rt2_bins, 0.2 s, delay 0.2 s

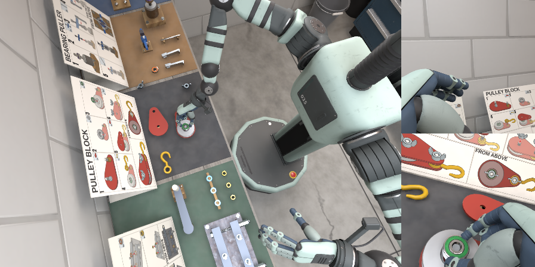R 517 -154 39, 16 51 -85, 94 -34 -3, 15, tips 13 20 104, 13 58 105, 5 38 53, -9 36 47. L 405 261 405, 31 -80 -52, -91 -8 -41, 81, tips 13 10 103, 18 -89 104, 3 -89 105, -11 -90 102. Base. Camera 569 171 957, -10 -28 -95, -95 32 1

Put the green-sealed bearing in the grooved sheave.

0 128 129 127 128 128 128 254 128 128 128 128 128 128 128 128 128 128 128 128 128 128 128 128 128 128 0 128 128 128 128 128 128 128 128 128 128 128 128 128 128 128
